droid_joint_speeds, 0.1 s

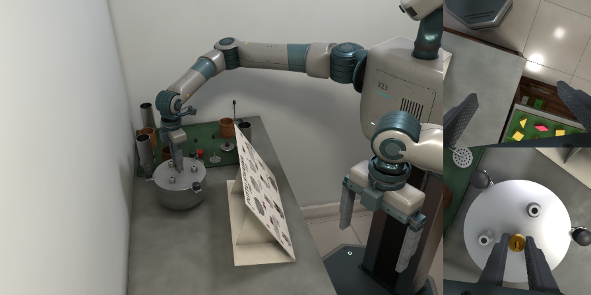R joints 82 67 -90 90 -93 82 -150, 589 -520 152, 0 0 -100, 12 99 0, 25. L joints 114 47 -96 109 -71 96 -118, 548 251 398, 0 0 -100, 0 100 0, 128. Torso joints 753. Base. Camera 1093 558 1050, -44 -69 -58, -82 57 -5

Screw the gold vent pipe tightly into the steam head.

[0.00, -0.01, 0.00, -0.02, 0.00, 0.00, 0.00, 1.00, -0.01, 0.00, 0.00, -0.02, 0.00, 0.00, -0.01, 0.00, 0.000, 0.000, 0.000, 0.00]
